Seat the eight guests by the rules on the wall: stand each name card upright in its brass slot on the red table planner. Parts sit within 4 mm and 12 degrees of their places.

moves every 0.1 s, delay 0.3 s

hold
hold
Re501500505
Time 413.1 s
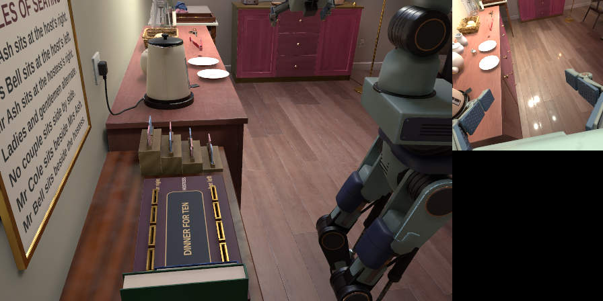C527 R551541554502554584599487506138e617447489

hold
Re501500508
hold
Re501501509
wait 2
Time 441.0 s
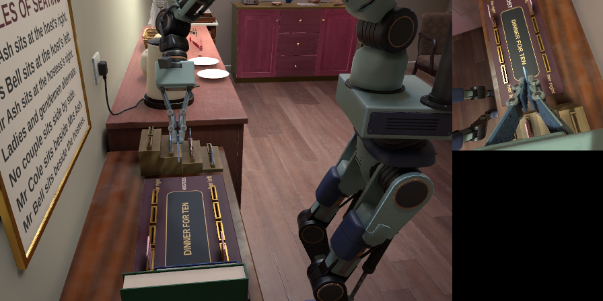C527 R470601463505588453401500488002e528480474

R527512452
R527514453501501500500e514499477
R527515453e512501476
R526517455500500500500e509504479
R519517467
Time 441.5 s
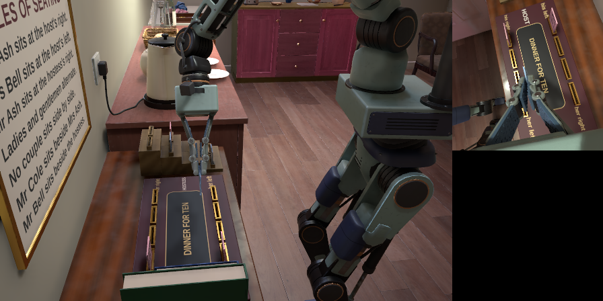C527 R484607437505588454401500489002e535477463

R513516479
R506509490
hold
R500500500
hold
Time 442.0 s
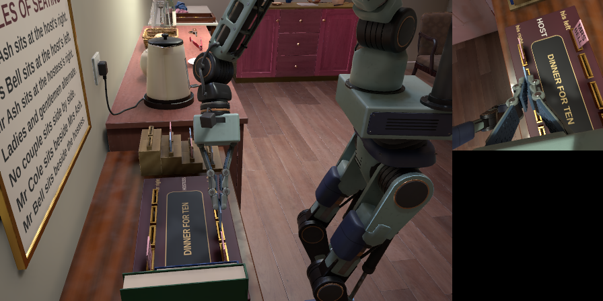C527 R493615421505589454401500489002e538480455

R500501500
R500505500
R500510500500499501500
R500511500
R500509500
R500508500
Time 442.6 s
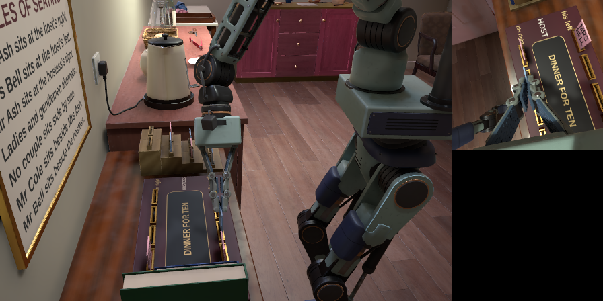C527 R493617421505588454401500489002e536481455

R500507500499500500516
R500505500
hold
hold
hold
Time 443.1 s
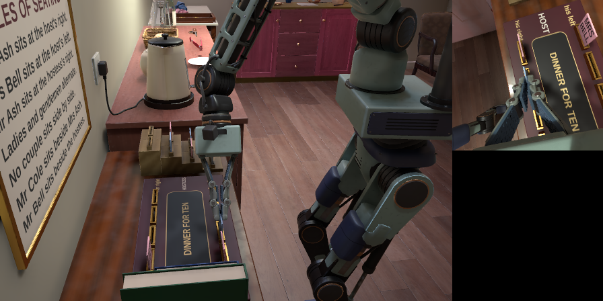C527 R493622421505588453401499488008e534484455

hold
hold
R500489500
R499479503
R498474518
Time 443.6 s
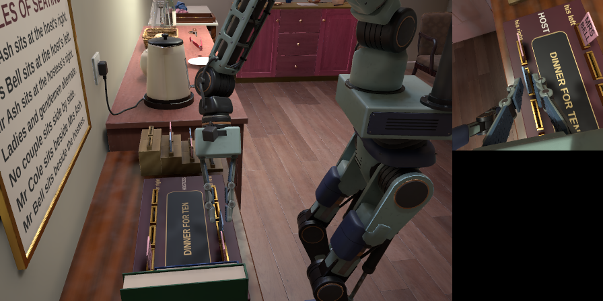C527 R493622421505588453401499488022e534484455

R497475534499500500500
R495482546497500499500
R495490551495500499500e489496527
R495497553494500499500e483503528
R495500553494500499500
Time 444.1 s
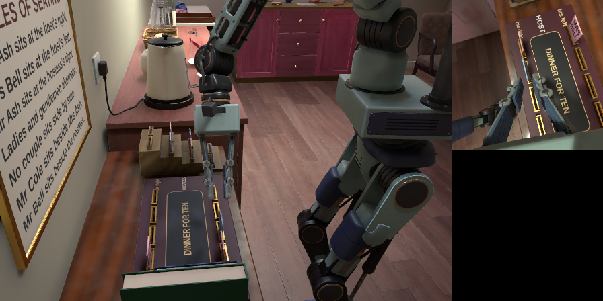C527 R492610433505587451401499488022e537476463

R494501554494500499500
R494502552494500499500
R495502552494500499500
R495503553495500499500
R495503554495500499500e482519531
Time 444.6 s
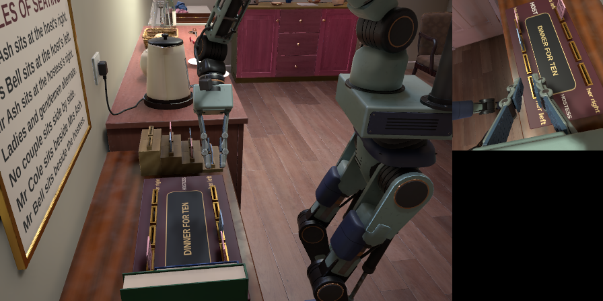C527 R490609462506581441401499489022e527479480

R495503552494500499500
R495504552494500499500
R495504550495500499500
R496505540
R497506527499500500500
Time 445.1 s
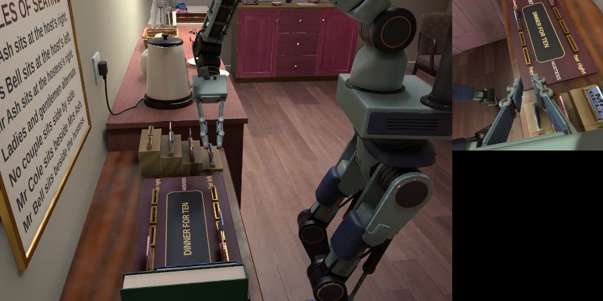C527 R488611491507574433401499489022e518489499

R498504512
R500502503
hold
hold
R500510500
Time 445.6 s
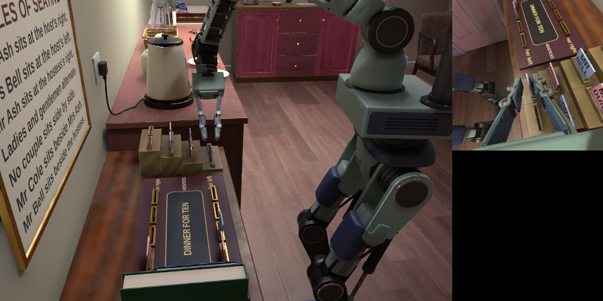C527 R487613504508572431401500489022e516495508

R501519501500500499500
R501522501
R500519501e493515501
R500511500e496509499
hold
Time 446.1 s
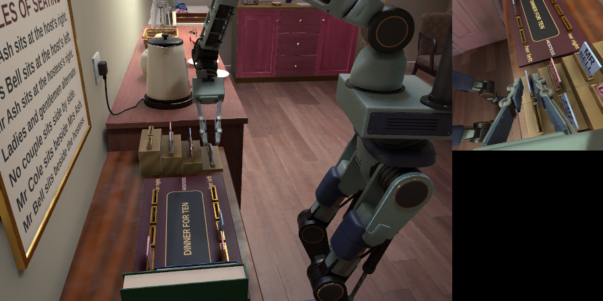C527 R487619504509572431401501488022e514500509

hold
R500500500500500500478
hold
hold
hold
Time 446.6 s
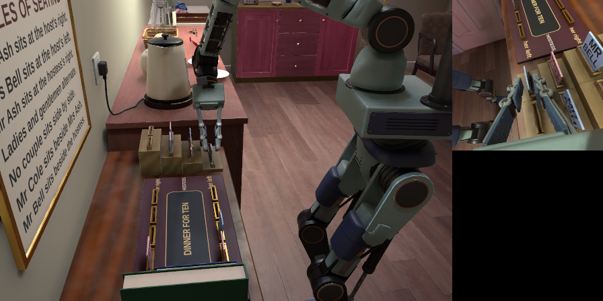C527 R487622504508572431401500489021e513502509

hold
hold
hold
hold
R500491500
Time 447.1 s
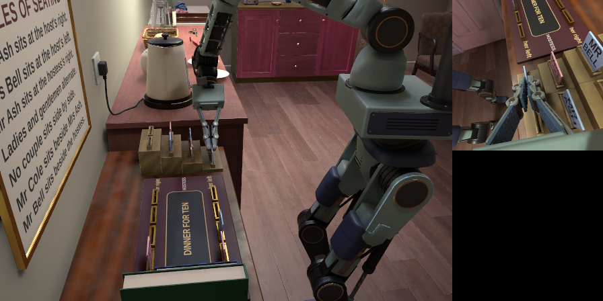C527 R487622504508572431401500489002e513502509

R499482498
R496478489
R492479476
R487485462
R484492455
R483496451e501496472
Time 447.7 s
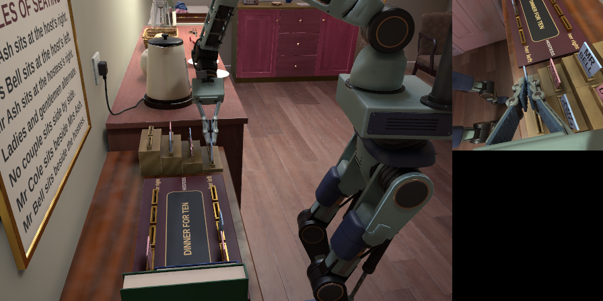C527 R486615501508572431401500489002e515495505

R483498450
R483500450
R482501450
R483501450
R483501450
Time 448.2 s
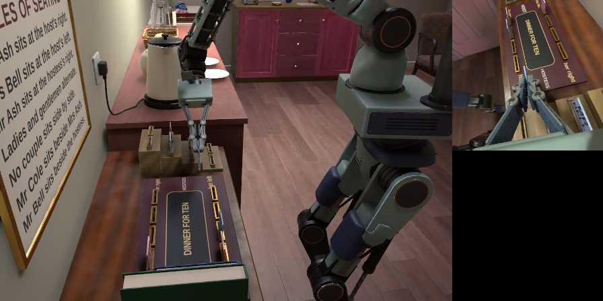C527 R477612476509572431401501488002e516493491

R484502451
R483502452
R483502452e500511476
R483502450
R484503451
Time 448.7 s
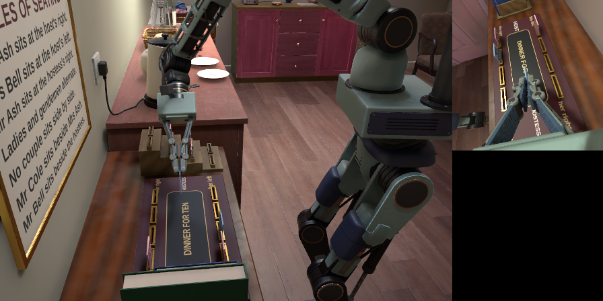C527 R467613449509572431401501488002e516496479

R484504455
R488505464
R492505475
R495503487
hold
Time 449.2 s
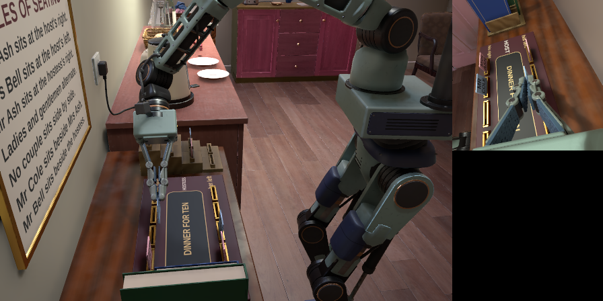C527 R458614423509572431401501488002e515504468

hold
hold
hold
R501506500
R501511500
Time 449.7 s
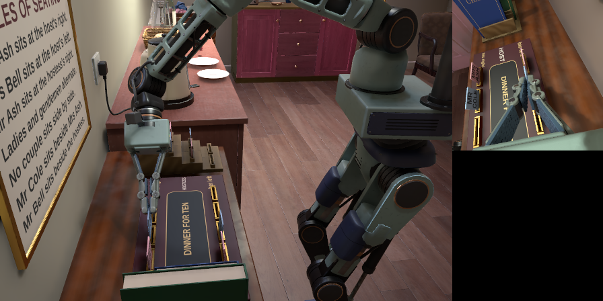C527 R456615419508572431401500489002e515506467

R501512500
R500509501
R500508501
R500507500500500500516
R500505500
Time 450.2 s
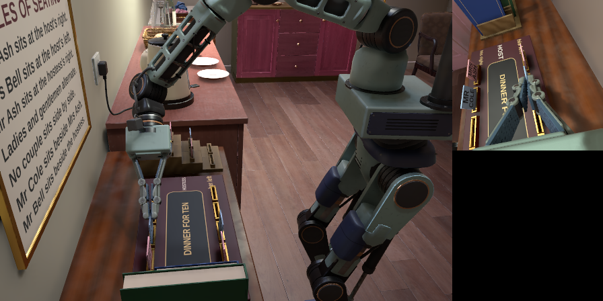C527 R456620419508572431401500489002e514509467

hold
hold
hold
hold
hold
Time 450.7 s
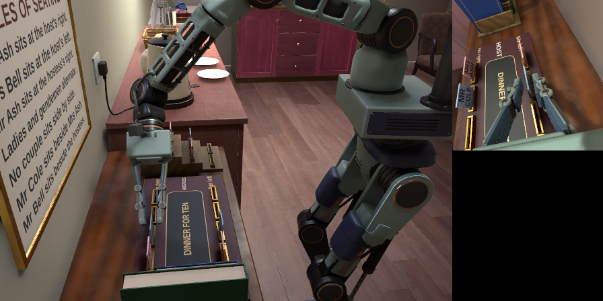C527 R456622419508572431401500489022e513510467

R500489500
R500477503
R499468516501500500500
R499468532
R499475544503499500500
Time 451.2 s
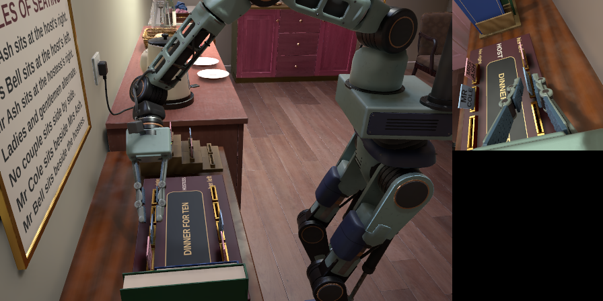C527 R456617419508572431401500489022e515506467

R499483551506499500500
R499488554507500501500
R499492554507500501500
R499495555507499501500e501493511
R499496554507499500500
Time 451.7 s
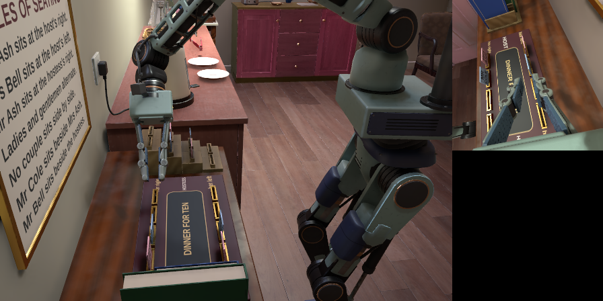C527 R456605442507577437401500489022e518495475

R499496555508500500500
R498497556508500501500
R499497556507500501500
R498497556507500501500
R498498554507500501500
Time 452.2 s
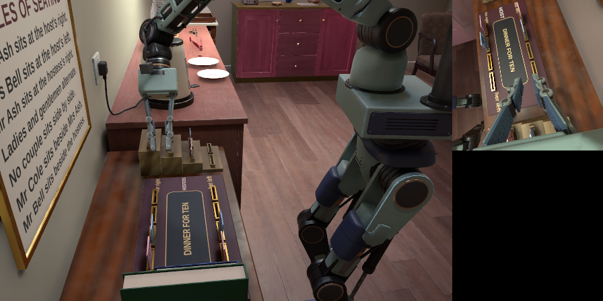C527 R456602472506585448401500489022e518492482

R499499554508500501500
R499499555508500500500
R499499553507500500500
R499502543
R499503529502500501500e495508511
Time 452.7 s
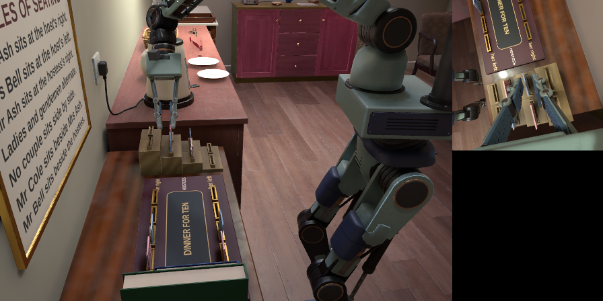C527 R456601503505591459401500489022e517492491

R499502515
R500501504
R500500500500500500500
hold
R500502500
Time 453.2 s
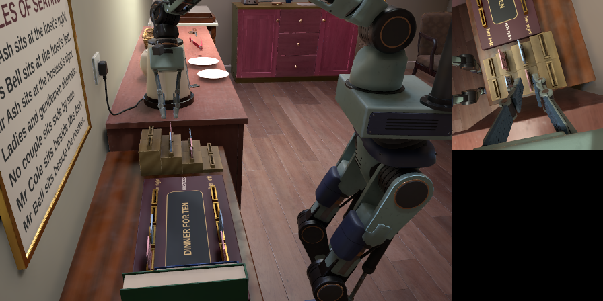C527 R456602517504593463401500489022e515495497

R500510500
R501518499
R500521499
R500518500
R500510500
hold
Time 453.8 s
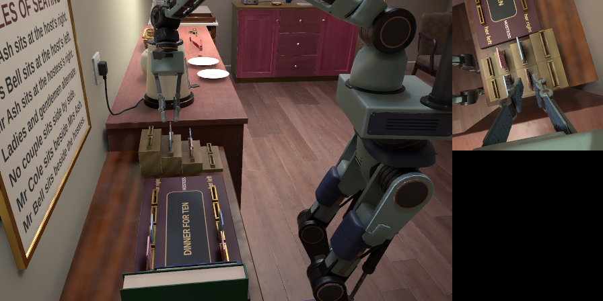C527 R456607516504593463401500489022e513498497

R500501500
R500500500500500500478
R500500500
hold
hold
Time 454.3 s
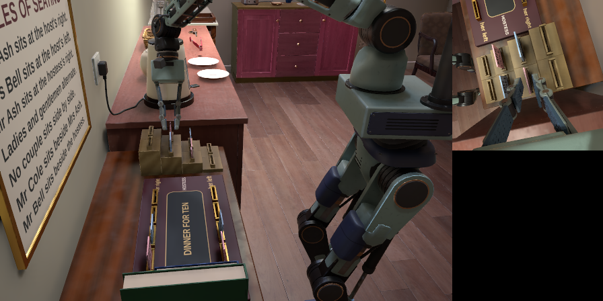C527 R456611516504593463401500489022e513500497

hold
hold
hold
hold
R500491500
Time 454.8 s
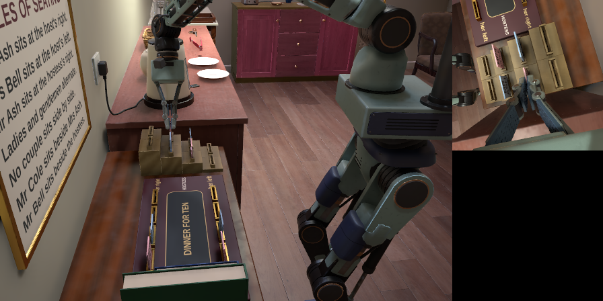C527 R456611516504593463401500489002e513500497

R500481499
R502470496
R504464491
R512472476
R519485460
R522498452
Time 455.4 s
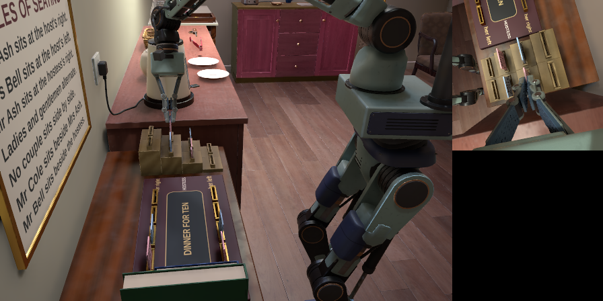C527 R456601515504593463401500489002e517492495

R522505451
R523510453e514488472
R523511453
R522511452
R522511453
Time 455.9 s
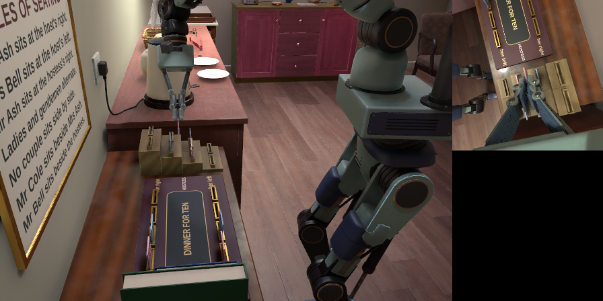C527 R466597493504593463401500489002e526481481

R522511453
R522512453
R523513452
R523514453
R521515455e510502478
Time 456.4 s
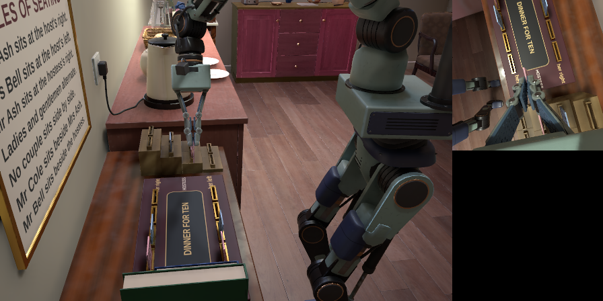C527 R478603467504593463401500489002e534476469

R520517457500500499500
R516517468
R510515480
R504509491
R501503498
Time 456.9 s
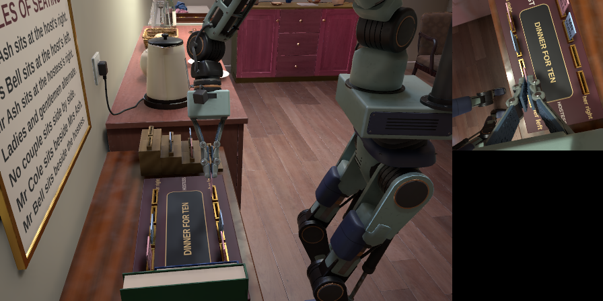C527 R489612442505593463401501488002e538477458

R500500500
hold
R500501500
R500506500
R500511500500500501500
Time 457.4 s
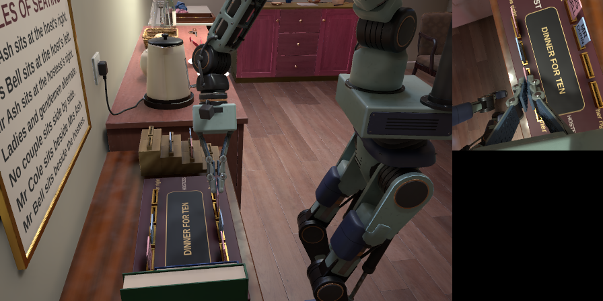C527 R491615438505593463401500489002e538478457

R500511500
R500509500
R500508500
R500508500500500500516
hold
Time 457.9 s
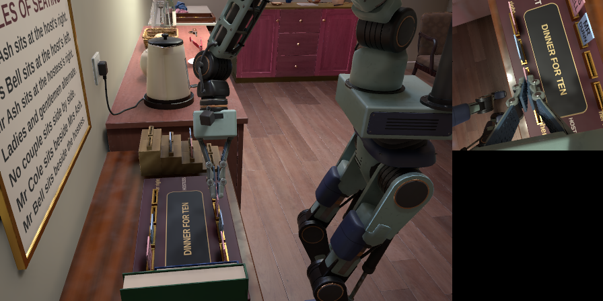C527 R491620438504593463401500489002e535481457

hold
hold
hold
hold
hold
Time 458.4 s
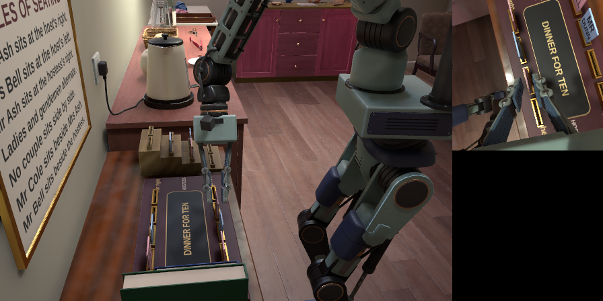C527 R491622438504593463401500489022e534482457

hold
hold
R500491500
R499481502
R496473513499499500500
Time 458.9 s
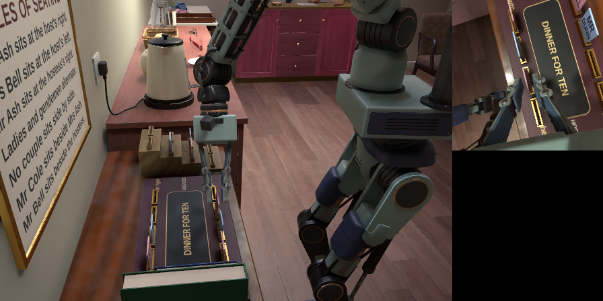C527 R491622438504593463401500489022e534482457

R492471526498499500500
R488478538496500499500
R486487544495500499500
R484492548494500499500e482505527
R485495547494500499500e480509526
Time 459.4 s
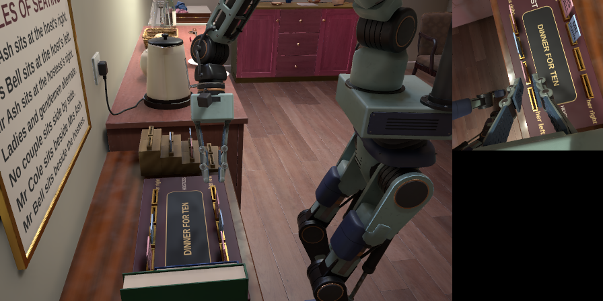C527 R488609448504592460401499488022e537475464

R485498547494500499500e479512528
R485499548494500499500
R485499548494500499500
R485498548494500500500
R485499547494500500500
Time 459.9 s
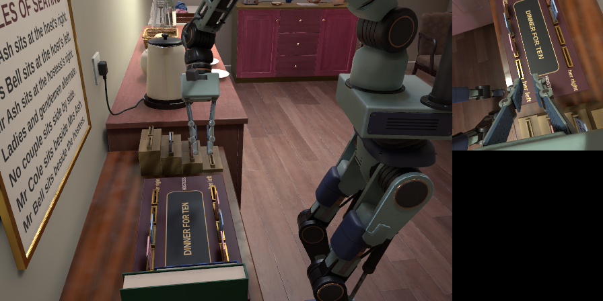C527 R481607474506586450401500488022e526480480

R486501544495500499500
R489503534
R492505524499500500500
R496503511
hold
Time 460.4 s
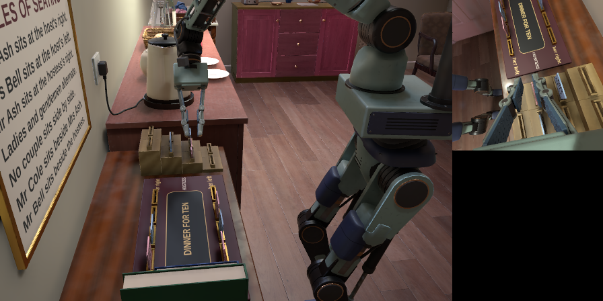C527 R473607498507581442401500488022e518490497

R500500500
hold
R500502500
R500510500500501500500
R500518500e493513499
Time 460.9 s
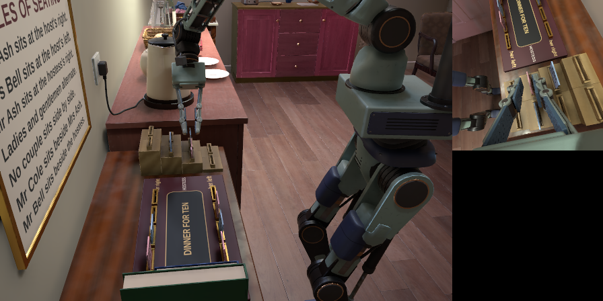C527 R473607501507581442401500488022e517492499

R499521500
R499518499
R500511500
hold
hold
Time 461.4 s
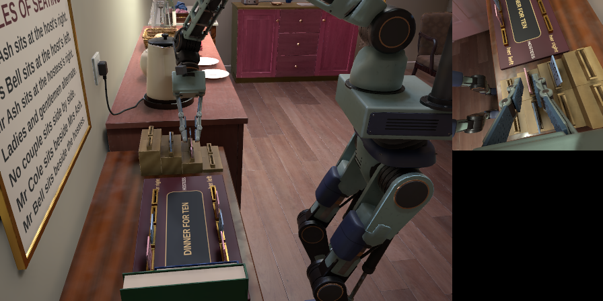C527 R472615501507581441401500489022e514497500

R500499500500500500478
hold
R500500500
hold
hold
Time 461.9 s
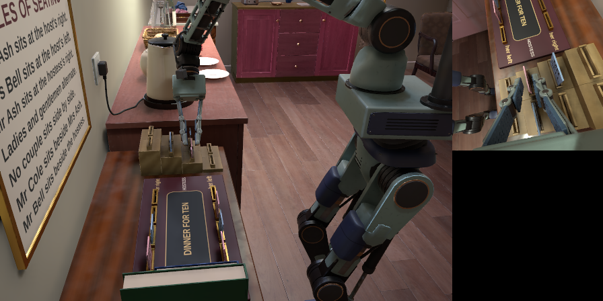C527 R472616501507581441401500489013e514498500

hold
hold
hold
R500491500
R499482498
R497478488
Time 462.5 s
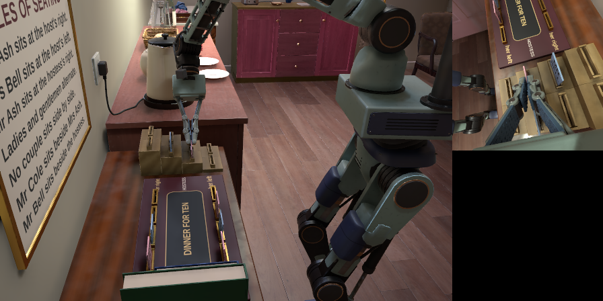C527 R472616501506581442401500489002e514498500

R494481475
R491489462
R488496453
R486502448
R486504449500500500500
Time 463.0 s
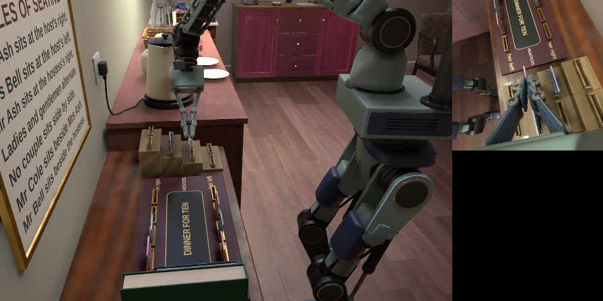C527 R470608494506581442401500489002e517491494

R487505449
R487506450e499508474
R487507450
R487508449
R487508450
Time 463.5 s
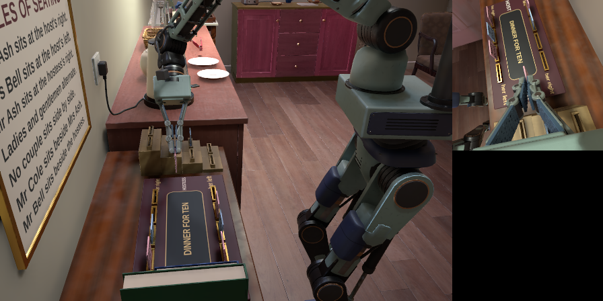C527 R463609467507581442401500488002e517493481

R488508453
R491508464
R494508474
R497505488
R499501497
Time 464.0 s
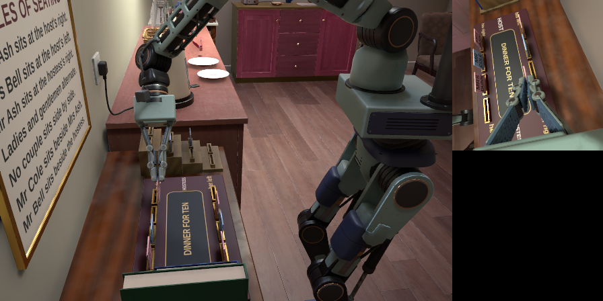C527 R456613441507581442401500488002e516500470

hold
hold
R500506500
R500512500
R500512500
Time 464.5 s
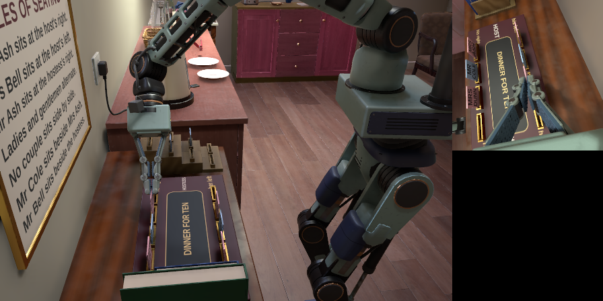C527 R454615436506581442401500489002e516501468

R500509500
R500508500
R500508500500500500516
hold
hold
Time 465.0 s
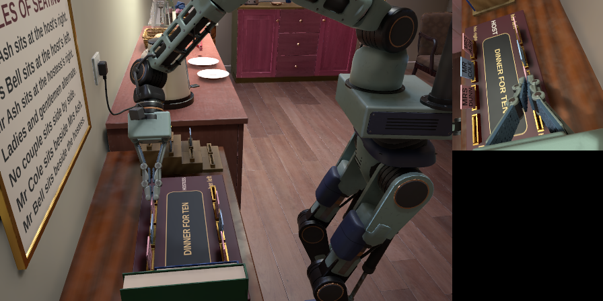C527 R454620436507581442401500489002e515505469

hold
hold
hold
R500489501
R500477503
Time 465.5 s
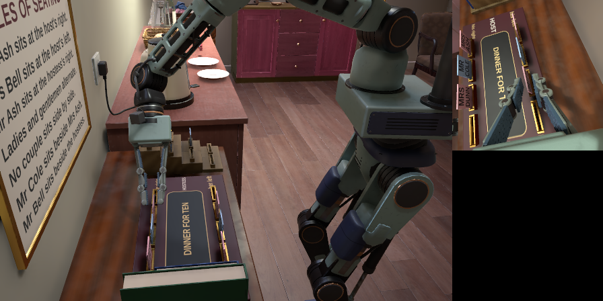C527 R454622436507581442401500489022e514506469

R501469518
R502468534
R501474547501500500500
R502483552
R502489555
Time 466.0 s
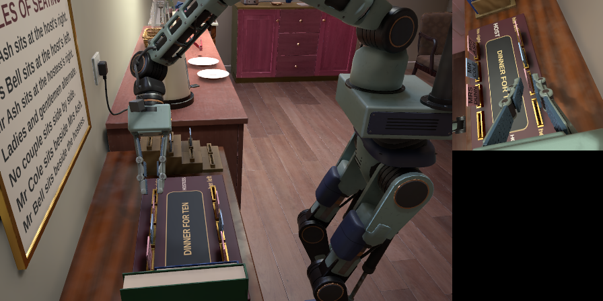C527 R455612441506581442401500489022e517497472

R502492556501499500500e497498522
R502492557e496500521
R502493556501500500500
R502494557
R502496554501500499500
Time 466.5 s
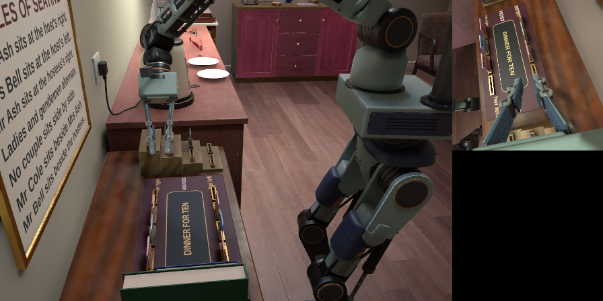C527 R456603470506582443401499489022e517493484

R501499542
R501502530501500500500
R501502516
hold
hold
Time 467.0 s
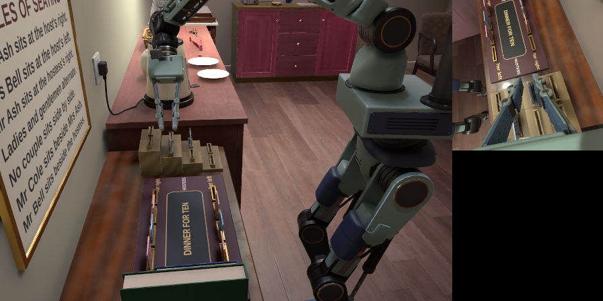C527 R458601497506583444401500489022e515495497

hold
hold
hold
R500510500
R500520500
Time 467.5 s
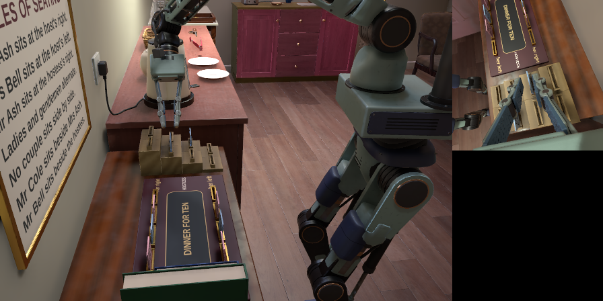C527 R458602499506583444401500489022e515495497

R499522501
R500517501
R500510500
hold
hold
